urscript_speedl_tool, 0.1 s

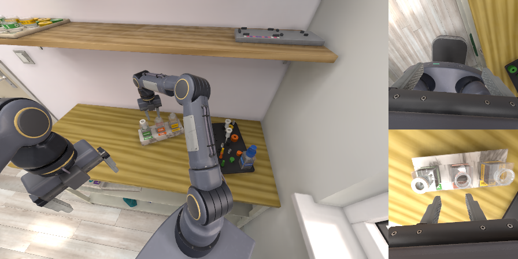R -230 544 598, 0 100 0, 92 0 38, 45. L -257 360 137, 0 100 0, 59 0 81, 110. Base. Head -54 47. Camera 729, 0 74 68, 100 0 0

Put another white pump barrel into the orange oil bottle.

speedl(in_tool([-0.093, 0.266, 0.013, 0.00, 0.00, 0.00]), a=5) # right
rq_move(150) # right
speedl(in_tool([-0.001, 0.003, 0.000, 0.00, 0.00, 0.00]), a=5) # left
rq_move(0) # left
set_base([0.000, 0.000, 0.00])
set_head([0.00, 0.00])
